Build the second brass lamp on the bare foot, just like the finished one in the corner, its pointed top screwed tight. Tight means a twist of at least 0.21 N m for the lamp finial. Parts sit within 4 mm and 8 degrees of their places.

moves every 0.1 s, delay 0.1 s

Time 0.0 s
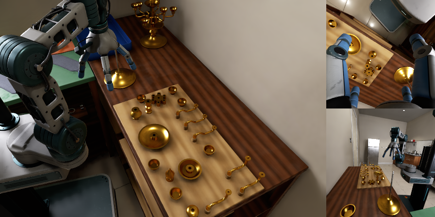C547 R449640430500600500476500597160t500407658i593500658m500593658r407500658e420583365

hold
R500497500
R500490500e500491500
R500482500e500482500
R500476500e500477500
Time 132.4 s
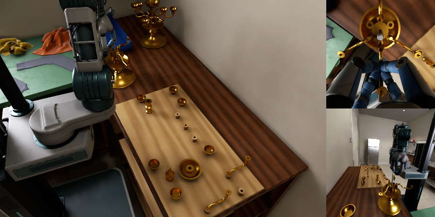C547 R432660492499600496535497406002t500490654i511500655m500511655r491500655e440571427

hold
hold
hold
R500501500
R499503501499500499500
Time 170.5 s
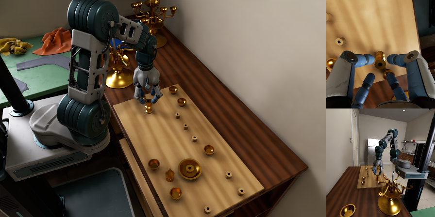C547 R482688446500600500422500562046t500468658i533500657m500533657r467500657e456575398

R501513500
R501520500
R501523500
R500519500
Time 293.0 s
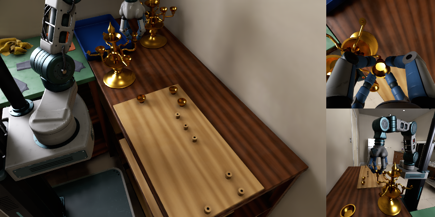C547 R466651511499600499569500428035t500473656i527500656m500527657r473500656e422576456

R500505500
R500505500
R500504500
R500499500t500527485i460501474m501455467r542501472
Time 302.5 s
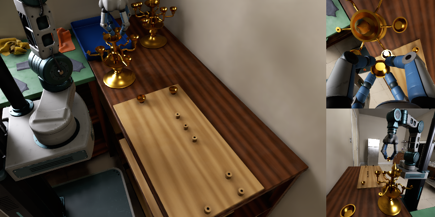C547 R446631490500600500575499433036t500472656i527500656m500527657r472500657e400568434

R449500523500491501500e482500500
R450502523500491501500
R451509522500491500500
R453517522501492500500
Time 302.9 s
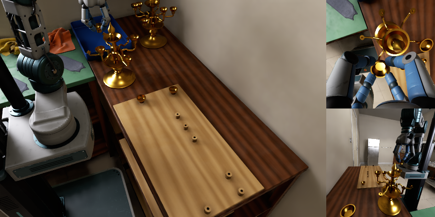C547 R425633500500600499583499444036t500472656i527500656m500527657r472500657e393568435

R459527519501492501500
R468536515501492501500
R478540510500493500500
R488537505500494500500
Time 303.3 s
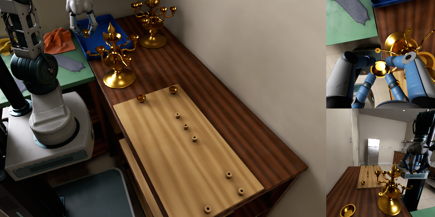C547 R410647506500600499588499453036t500472656i527500656m500527657r472500657e390569439

R496528502501496501500
R500519500
R501510499
hold
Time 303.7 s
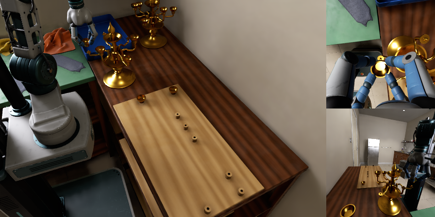C547 R409656507500600500590500457036t500472656i527500656m500527657r472500657e390569441

R500500500
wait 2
R500501500500500499500
R500503500
R500504500500500499500t500528485i458501471m501456469r544501470
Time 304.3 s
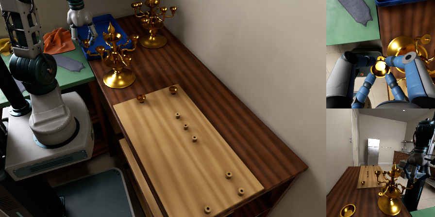C547 R409657507500600500590500456036t500472656i527500656m500527657r472500657e390569441

R500505499499500499500i458501471m501456469r544501470
R500505499i458501471m501456469r544501470
R500505500499500499500i458501471m501457469r544501470
R500505500500500498500i458501471m501457469r544501470
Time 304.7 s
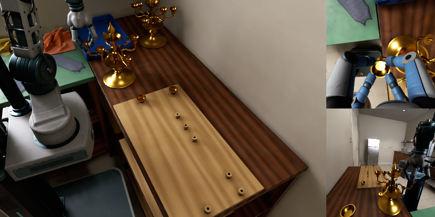C547 R409659507502600499590498456036t500472656i527500656m500527657r473500657e390570442

R500505500i458501471m501457469r544501470
R500505500i458501471m501457470r544501470
R501505500i458501471m501457470r544501470
R501505500i458501471m502457470r544501470
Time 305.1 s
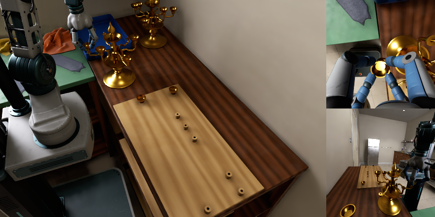C547 R409661507503600499590497457036t500472656i527500656m500527657r473500657e390570443

R500505499i458501471m502457470r544501470
R500505499i458502471m502457469r544501470
R500505500i458502471m502457469r544502470
R500504500i458502470m502457469r544502469
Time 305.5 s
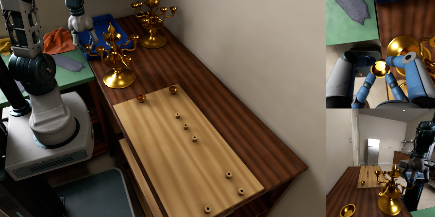C547 R409664507503600499590497456036t500472656i527500656m500527656r473500657e390570444

Ri458502471m502457470r544502470
R500499500i458502471m502457470r544502470
Ri458502471m502457470r544502470
Ri458502471m502457470r544502470
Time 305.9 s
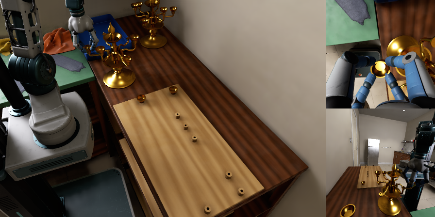C547 R409664507503600499590497456036t500472656i527500656m500527656r472500657e390570443

Ri458502471m502457469r544502469
Ri458502471m502457469r544502469
Ri458502471m502457469r544502469
Rt500515494i476501488m501476488r525501488
Rt500501500i499500500m500500501r500500501
Rt500498500i502500500m500502500r498500500
Rt500496500i504500500m500504500r496500500
Rt500492500i508500500m500509499r492500499
Rt500491501i510500500m500510500r491500500
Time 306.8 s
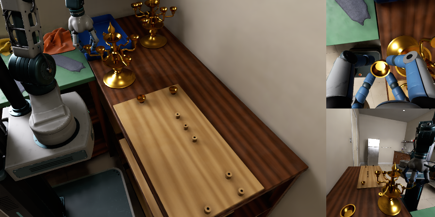C547 R409664507503600499590497456049t500465657i533500657m500534657r466500657e390570444

Rt500495501i507500500m500507500r494500500
Ri503500500
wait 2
R500498500
R500493499
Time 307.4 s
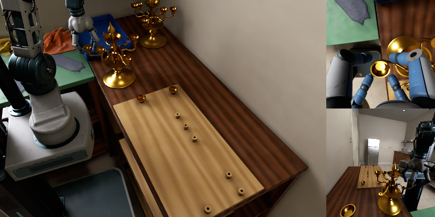C547 R409664507503600499590497456058t500462657i538500657m500538657r462500657e390570443

R500485499
R500477500500502500500
R502467500500504500500
R504457499500506500500
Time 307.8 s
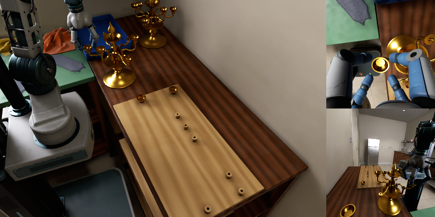C547 R409654507503600499589497454058t500462657i538500657m500538657r462500657e389569440

R508451497500508500500
R515451495499509500500
R526457493499509501500
R536466490500509501500
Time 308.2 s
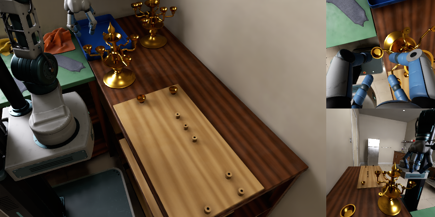C547 R414636505503600499583497445058t500462657i538500657m500538657r462500657e392568437

R544477487500509500500
R548488485500509500500
R552498485499509500500
R554505484499509500500
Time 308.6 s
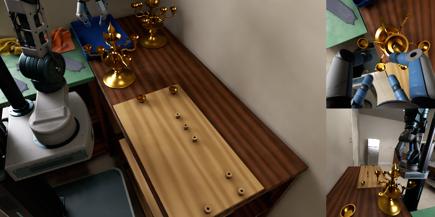C547 R433627500502600500575498434058t500462657i538500657m500538657r462500657e400568438

R553508484500509500500
R552508484500509500500e517502505
R552507483500509500500
R552507484500509500500
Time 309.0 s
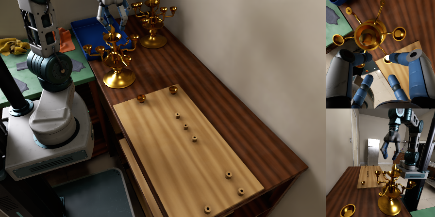C547 R458630492501600499565498424058t500462657i538500657m500538657r462500657e408569440

R553508484501509500500
R552507484501509499500
R551507484500509499500
R552509485500509500500
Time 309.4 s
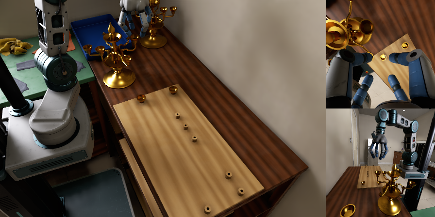C547 R477632486501600499555499417058t500462657i538500657m500538657r462500657e422570443

R551514485501510500500
R548520485501510500500
R542528487501509499500
R537537490500509499500
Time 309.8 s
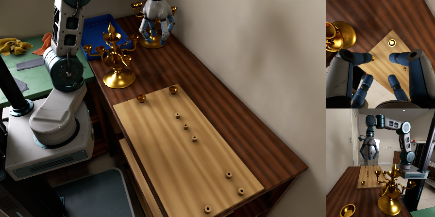C547 R498639480500600499543499410058t500462657i538500657m500538657r462500657e437574444

R529544492500509500500
R520549494501509500500
R511552496501509499500
R504554498500509499500
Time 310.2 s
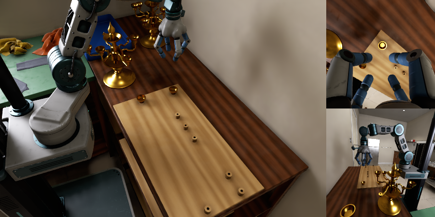C547 R510662476500600500529500404058t500462657i538500657m500538657r462500657e447579446

R500554500500509499500
R499554501501508500500e510517508
R498550501501508500500
R498543500500507499500
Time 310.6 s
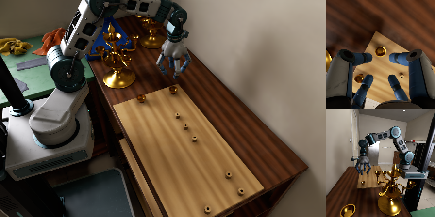C547 R510682476499600500518500402058t500462657i538500657m500538657r462500657e453586449

R499533500500505499500
R499523500
R499514500
R500506500
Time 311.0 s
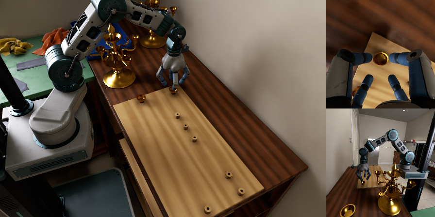C547 R510695476500600500512500401058t500462657i538500657m500538657r462500657e456590451

hold
hold
R500500500500501500500
hold
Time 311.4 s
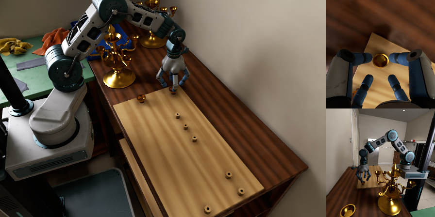C547 R510696476500600500511500401058t500462657i538500657m500538657r462500657e456590451

hold
R501505501
R502511501
R502516501
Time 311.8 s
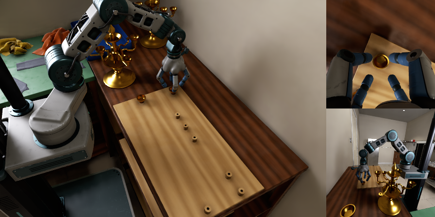C547 R510698477500600500511500401058t500462657i538500657m500538657r462500657e457591451

R501517501
R501514500
R500509500
R500504499
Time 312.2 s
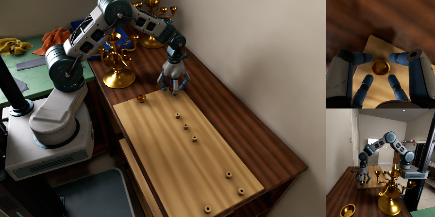C547 R511704477500600500511500401058t500462657i538500657m500538657r462500657e459594453

hold
R500500500
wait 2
Rt500505500i496500500m500496500r505500500
hold
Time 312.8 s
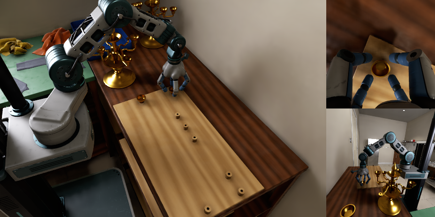C547 R511704477500600500511500401056t500463657i538500657m500538657r462500657e459594453

Rt500505500
Rt500505500i496500500m500496500r505500500
Rt500505500m500496500r505500500
Rt500505500i496500500
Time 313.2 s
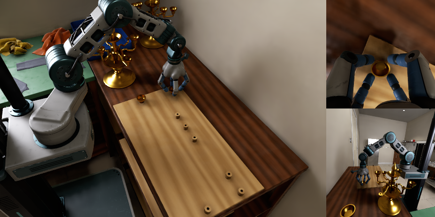C547 R511704477500600500511500401044t500470657i533500657m500533657r469500657e459594453

Rt500505500i496500500m500496500r505500500
Rt500501500m500496501r505500500
R500497499t500499500i496500501m500501501r499500500
R500493499t500507497i492500497m500491497r510500496
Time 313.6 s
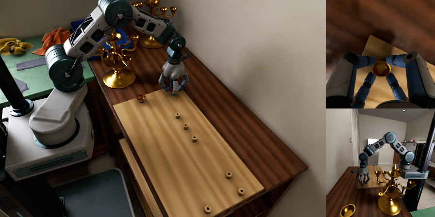C547 R511703477500600500511500401042t500471658i530500658m500532658r470500658e459594452

R500485500500499500500t500520491i474500487m500473486r528500486
R500475500500498500500t500529484i461500475m500460475r541500474
R500464500500496500500t500522489i468500482m500467482r533500481
R500454500500494500500t500524487i465500479m500464479r537500478
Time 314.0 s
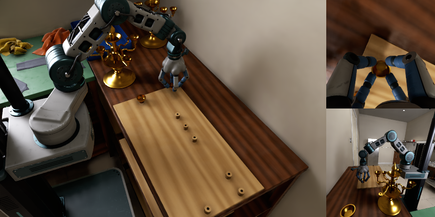C547 R511694477500600500514500401036t500474656i528500656m500529657r473500657e456589451

R499448502500493500500t500527485i462500475m500460475r540500474
R496445504500493500500t500530483i458500472m500457471r544500470
R492445509500493501500
R487447514500493501500
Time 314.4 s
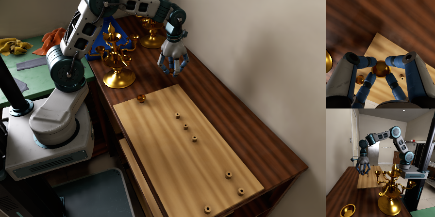C547 R509671479500600500524500403035t500475656i527500656m500529657r473500657e448581448

R482453521499493501500t500529483e480493504
R475458527499493500500
R470465532500493500500
R467472535500493501500
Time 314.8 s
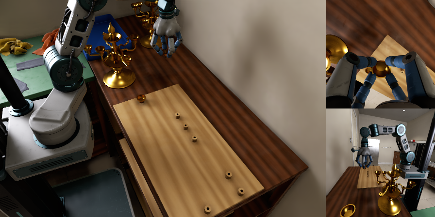C547 R499653489501600500534500406035t500475656i528500656m500529657r473500657e439578450

R466478537500493501500
R463483540500493500500
R462485540500493500500
R463485539500493500500
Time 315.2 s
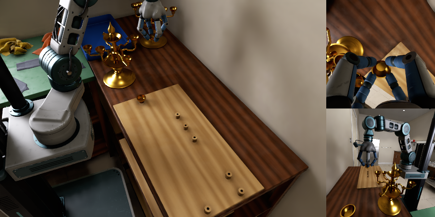C547 R484645506500600500544500410035t500475656i528500656m500529657r473500657e432578455

R463486539500493501500
R463487540500493501500
R462491540500493500500
R462497540500493500500
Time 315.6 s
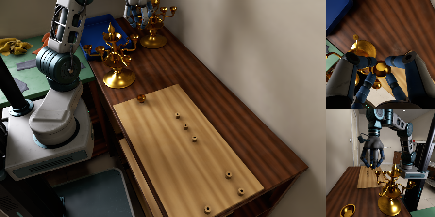C547 R466639525500600500554500416035t500475656i528500656m500529657r473500657e428581463

R465508537500493500500
R471523532500494500500e487515521
R479531523500494500500e487514515
R487532513501495500500
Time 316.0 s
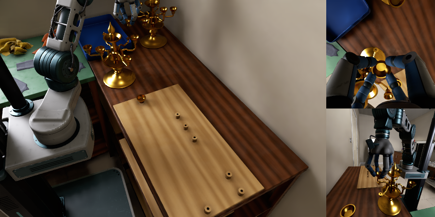C547 R454649537500600499562499421035t500475656i528500656m500529657r473500657e423587472

R495527505501497500500
R500519501
R500510500
R500504500
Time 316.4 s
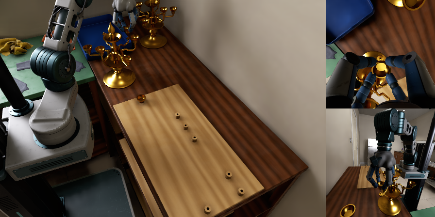C547 R454656538500600500563500422035t500475656i528500656m500529657r473500657e423588473

hold
Ri458501471r543501469
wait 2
R500501499
R500504500499500500500
